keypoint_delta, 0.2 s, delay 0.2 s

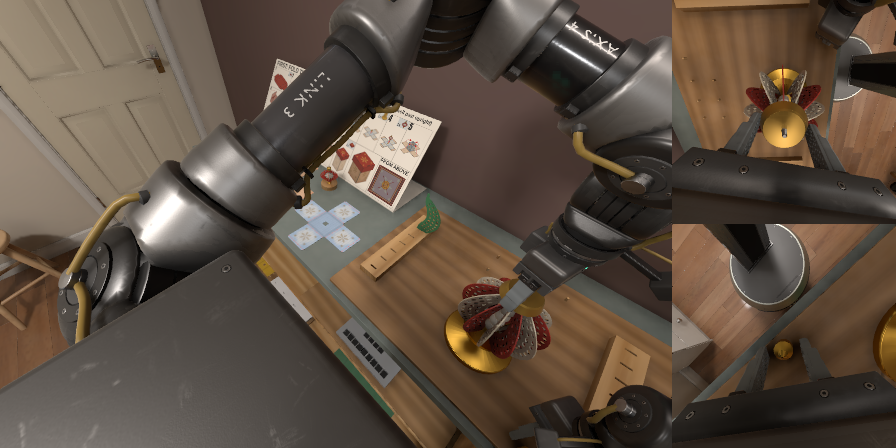R 315 560 16, -20 98 -4, -20 0 98, 44. L 306 379 206, 0 100 0, -89 -1 -45, 63. Base. Camera 594, 0 72 69, 100 0 0

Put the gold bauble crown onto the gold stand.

R500505499500500501500499501 L500504499504500503496500499 B500500500
